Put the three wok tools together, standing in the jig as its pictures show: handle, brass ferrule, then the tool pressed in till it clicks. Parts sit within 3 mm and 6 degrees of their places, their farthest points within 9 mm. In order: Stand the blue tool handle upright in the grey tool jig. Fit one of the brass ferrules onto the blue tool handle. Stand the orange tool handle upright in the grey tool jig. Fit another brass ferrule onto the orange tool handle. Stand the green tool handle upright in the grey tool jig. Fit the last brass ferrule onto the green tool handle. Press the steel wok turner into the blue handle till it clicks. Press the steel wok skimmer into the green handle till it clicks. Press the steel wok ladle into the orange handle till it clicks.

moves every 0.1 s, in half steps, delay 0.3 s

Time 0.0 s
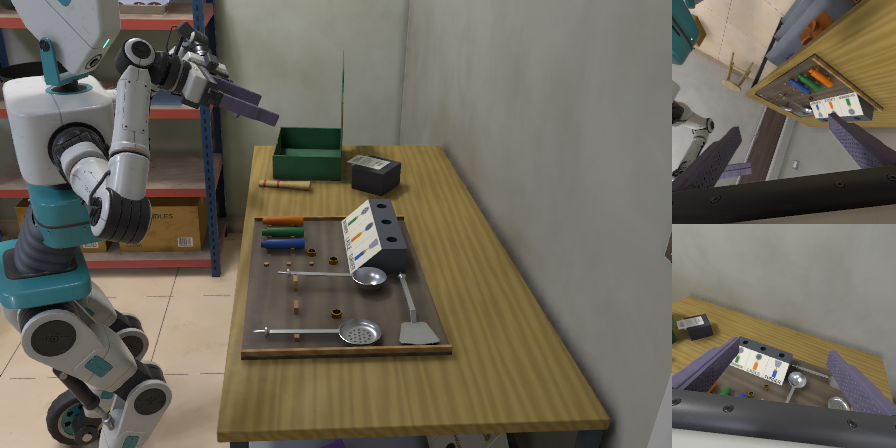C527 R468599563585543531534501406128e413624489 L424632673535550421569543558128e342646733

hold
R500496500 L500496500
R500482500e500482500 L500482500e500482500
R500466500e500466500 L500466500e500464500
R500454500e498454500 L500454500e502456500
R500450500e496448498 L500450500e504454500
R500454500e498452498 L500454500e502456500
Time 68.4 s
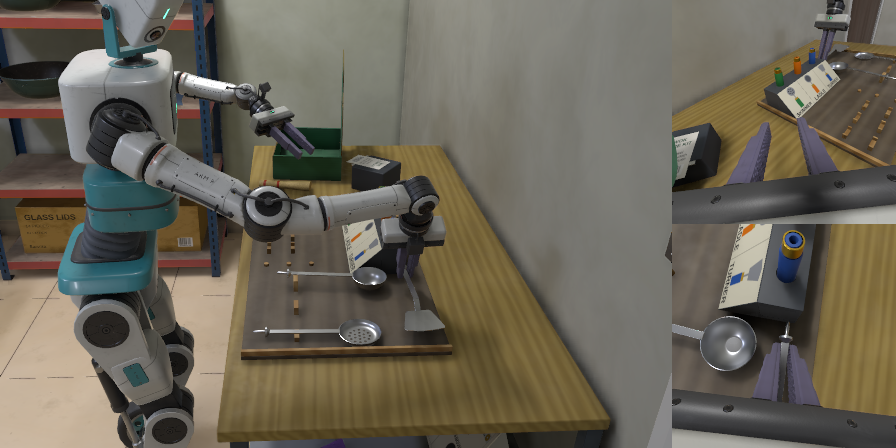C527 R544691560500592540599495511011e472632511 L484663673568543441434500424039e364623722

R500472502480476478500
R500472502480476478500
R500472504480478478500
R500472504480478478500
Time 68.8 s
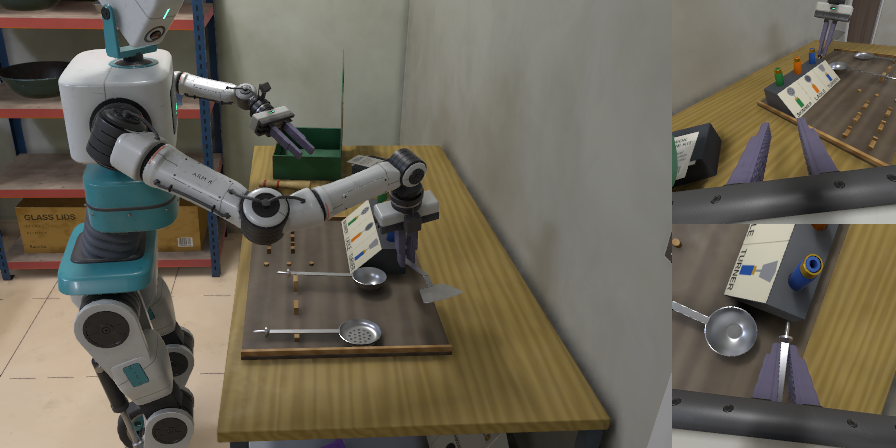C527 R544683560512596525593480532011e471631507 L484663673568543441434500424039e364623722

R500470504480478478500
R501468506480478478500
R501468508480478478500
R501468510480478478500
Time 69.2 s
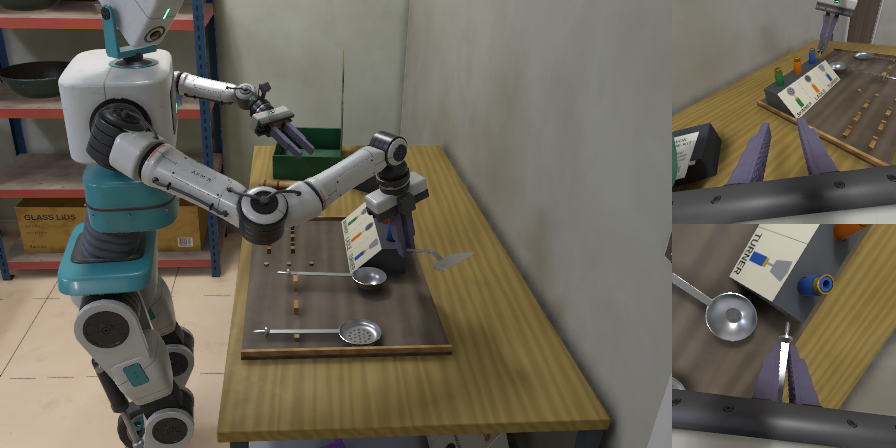C527 R544677561524596515582472549011e471630505 L484663673568543441434499424039e364623722

R499468512480478478500
R497468512480478478500
R497468514480478476500
R498468516480478476500
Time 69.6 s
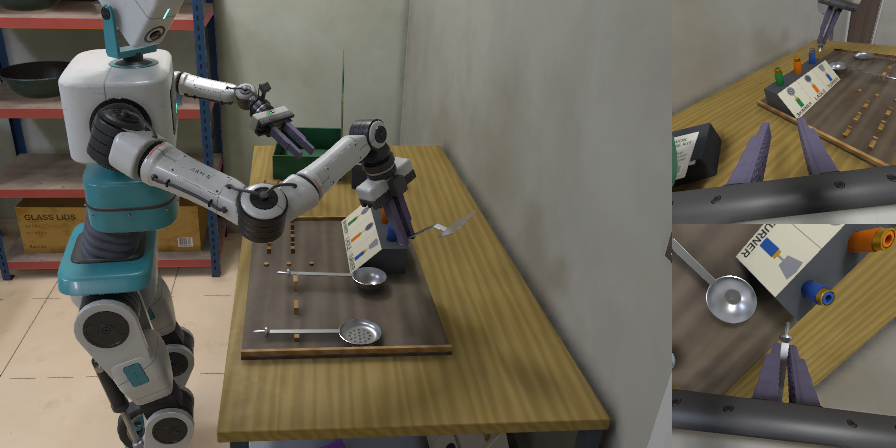C527 R544670563539592506567467567011e471628503 L484663673568543441435499424039e364623722

R498466516480478478500
R496466518480478478500
R494468521480478478500
R494468525480478478500
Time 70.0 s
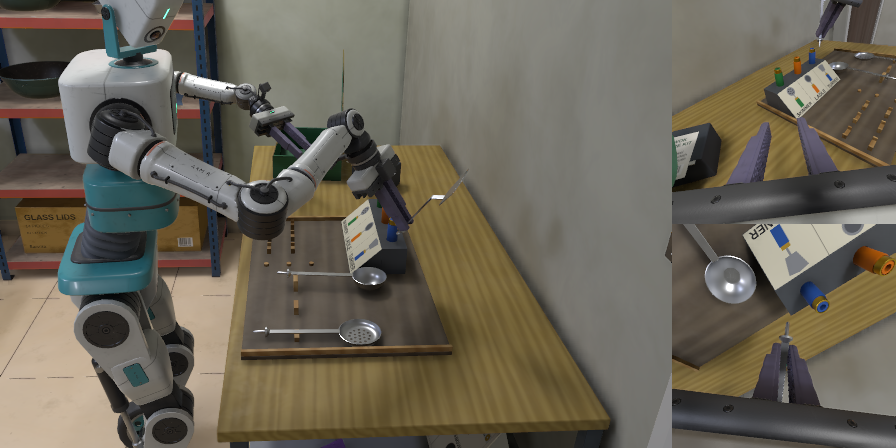C527 R544663566555584500548468582011e471625502 L484663673568543441434499424039e364623722

R494468527480478478500
R491472529480478478500
R489474533482478476500
R489478535482478476500
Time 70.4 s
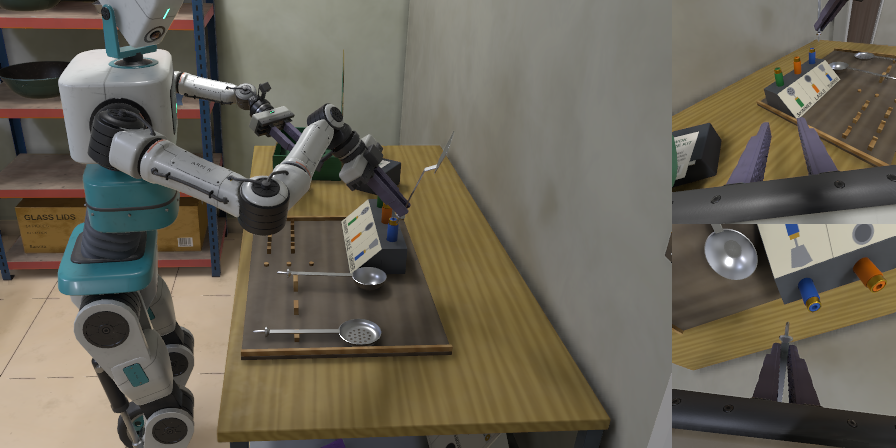C527 R542655571570571499525476594011e472623502 L484663673568543441435499424039e364623722

R489490537480478478500
R489504537482480480500
R491520529487484485500
R494532519491488489500e502492502
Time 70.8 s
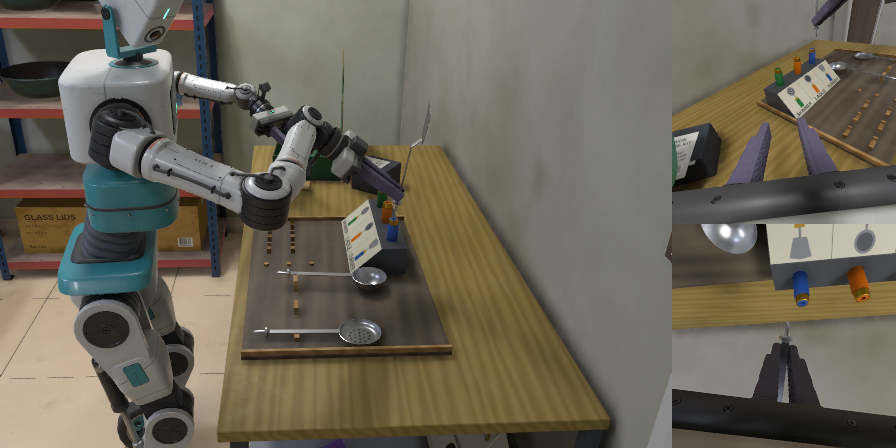C527 R540650578581559502507487599011e472622503 L484663673568543441435500424039e364623722

R499530510e506474501
R500520502498498498500e506476501
R500512500e502490498
Re500498498 L500500500
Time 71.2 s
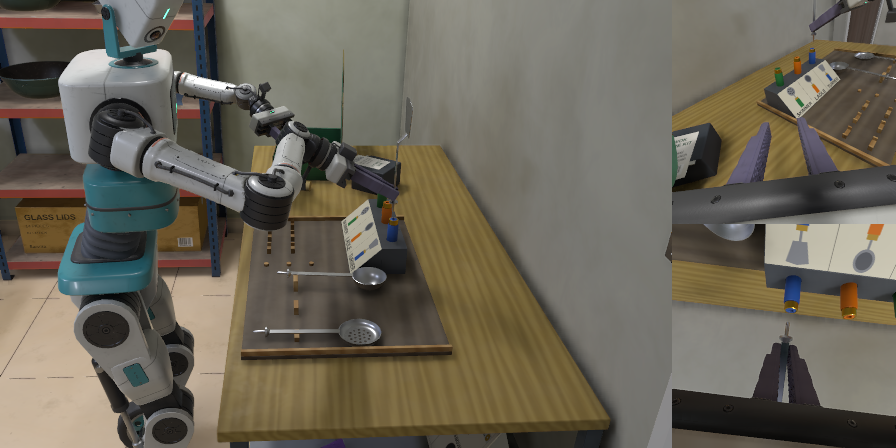C527 R538654584587548507494498600011e473622505 L484663673568543441435500424039e364623722

R500500498
hold
hold
hold
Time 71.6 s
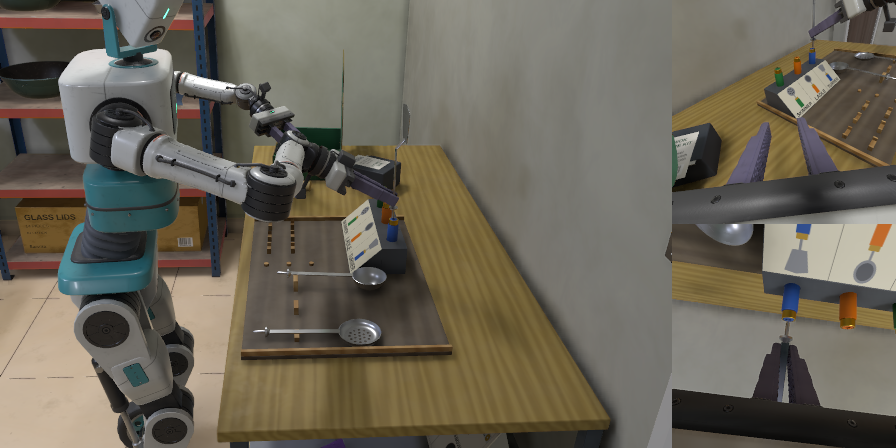C527 R538657584588548507493499600011e474619505 L484663673568543441435500424039e364623722

R502500502498500502500
R504502504497500506500
R504504504
R502508502
R500512500
R500512500
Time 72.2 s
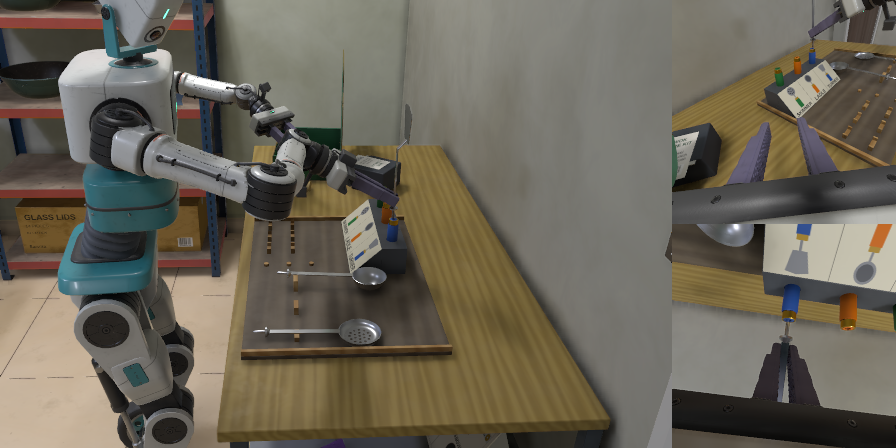C527 R539657585586550506493500600011e474619506 L484663673568543441435500424039e364623722

R500508500
hold
hold
hold
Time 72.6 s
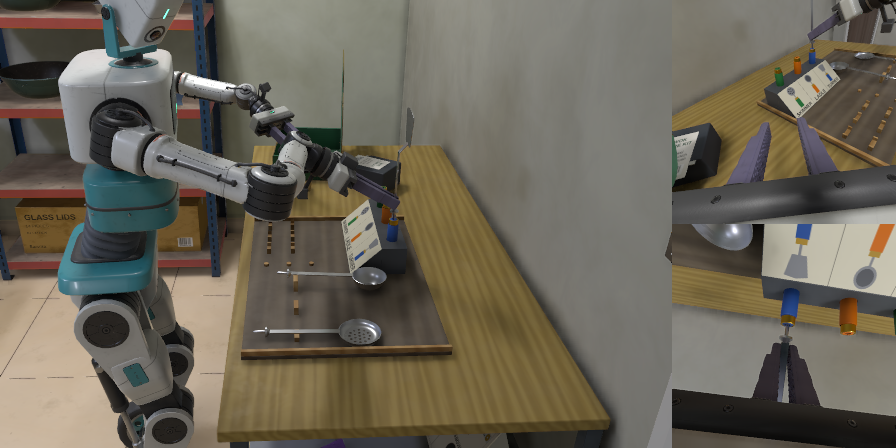C527 R539660585586550506493500600011e474619506 L484663673568543441435500424039e364623722

R500508500
R500516500
R500522500
R500524500500500502500
R498526502500500504500
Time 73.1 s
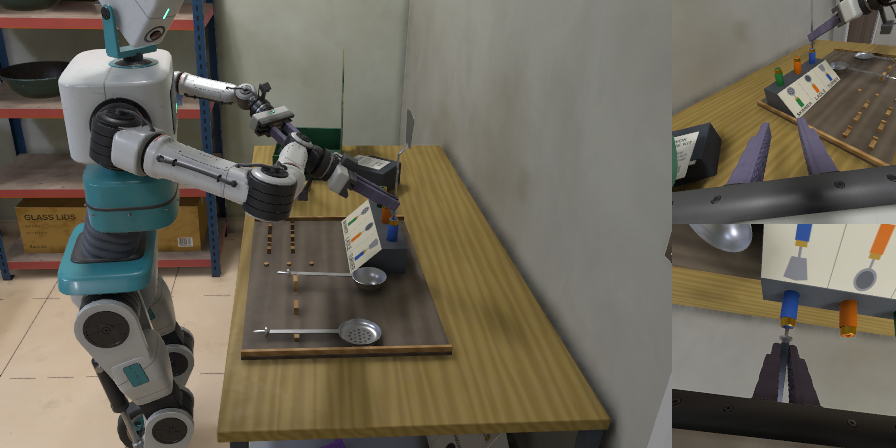C527 R539661585586551506493500600011e474620506 L484663673568543441435500424039e364623722

R496534502499500508500
R498544500499500510500
R498550500499500512500
R498552500
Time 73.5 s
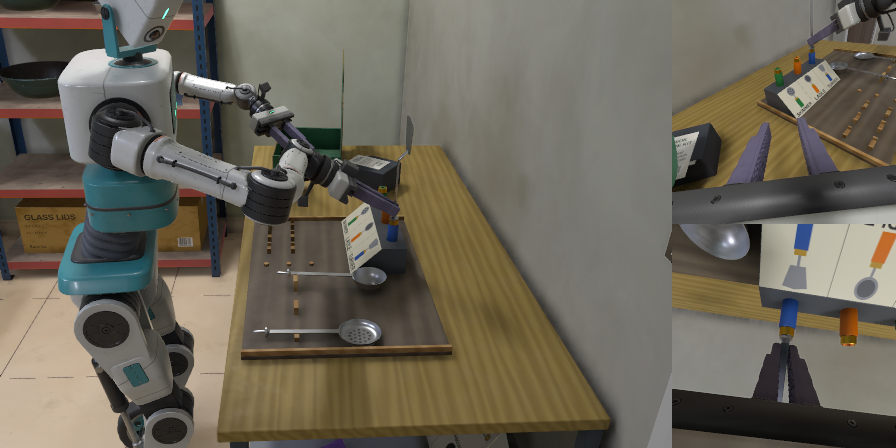C527 R540664585586550506493500600011e474622507 L483663673568543441434500424039e364623722

R496552500499498514500
hold
R498544500
R498534500499498510500
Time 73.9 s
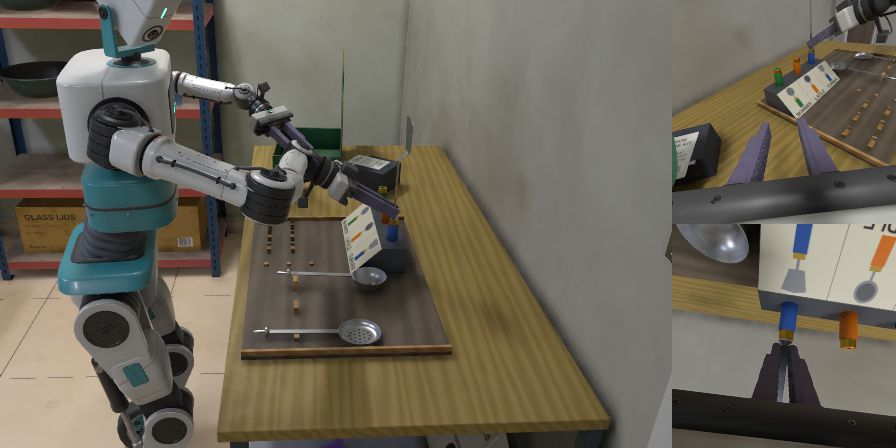C527 R539665585586551505494500600011e474622507 L483663673568542441435500424039e364623722

R498522500501498506500
R498508500500498504500e502490498
R498494500500500500500e504482498
R498486500e502488498
R500480500
